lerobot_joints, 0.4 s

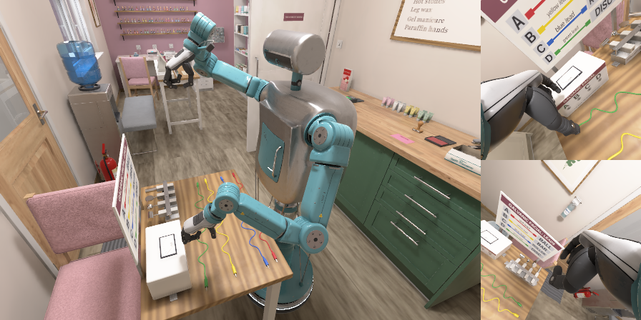R joints 115 32 -61 102 81 -112 65, 437 -139 1385, 0 0 -100, 100 0 0, 9, tips 18 30 107, 18 64 108, 6 43 74. L joints 23 26 -14 114 29 -89 20, 476 220 991, -6 -10 -99, -99 13 5, 54, tips 15 0 125, 16 -94 125, 6 -44 74. Torso joints 405. Base. Camera 518 741 1640, -28 -79 -55, -94 33 0
{"right_j1.pos": 115.4, "right_j2.pos": 31.8, "right_j3.pos": -61.4, "right_j4.pos": 102.1, "right_j5.pos": 81.1, "right_j6.pos": -112.4, "right_j7.pos": 65.4, "right_grip.pos": 10, "right_thumb_x.pos": 17.8, "right_thumb_y.pos": 29.7, "right_thumb_z.pos": 106.5, "right_index_x.pos": 17.8, "right_index_y.pos": 64.2, "right_index_z.pos": 107.7, "right_middle_x.pos": 6.4, "right_middle_y.pos": 43.4, "right_middle_z.pos": 74.1, "left_j1.pos": 23.0, "left_j2.pos": 25.7, "left_j3.pos": -14.4, "left_j4.pos": 114.2, "left_j5.pos": 28.7, "left_j6.pos": -89.1, "left_j7.pos": 20.0, "left_grip.pos": 57, "left_thumb_x.pos": 15.3, "left_thumb_y.pos": 0.3, "left_thumb_z.pos": 124.8, "left_index_x.pos": 15.5, "left_index_y.pos": -94.4, "left_index_z.pos": 125.4, "left_middle_x.pos": 6.0, "left_middle_y.pos": -43.6, "left_middle_z.pos": 74.0, "t1.pos": 404.7, "forward.pos": 0.0, "left.pos": 0.0, "turn_left.pos": 0.0}

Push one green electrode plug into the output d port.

{"right_j1.pos": 115.4, "right_j2.pos": 31.8, "right_j3.pos": -61.4, "right_j4.pos": 102.1, "right_j5.pos": 81.1, "right_j6.pos": -112.4, "right_j7.pos": 65.4, "right_grip.pos": 10, "right_thumb_x.pos": 17.9, "right_thumb_y.pos": 29.4, "right_thumb_z.pos": 106.6, "right_index_x.pos": 17.9, "right_index_y.pos": 64.4, "right_index_z.pos": 108.4, "right_middle_x.pos": 6.4, "right_middle_y.pos": 43.5, "right_middle_z.pos": 74.1, "left_j1.pos": 10.4, "left_j2.pos": 24.9, "left_j3.pos": -8.5, "left_j4.pos": 117.6, "left_j5.pos": 21.8, "left_j6.pos": -85.9, "left_j7.pos": 15.6, "left_grip.pos": 57, "left_thumb_x.pos": 15.4, "left_thumb_y.pos": 0.3, "left_thumb_z.pos": 124.7, "left_index_x.pos": 15.6, "left_index_y.pos": -94.4, "left_index_z.pos": 125.4, "left_middle_x.pos": 6.0, "left_middle_y.pos": -43.1, "left_middle_z.pos": 74.1, "t1.pos": 404.6, "forward.pos": -0.2, "left.pos": 0.0, "turn_left.pos": 0.0}
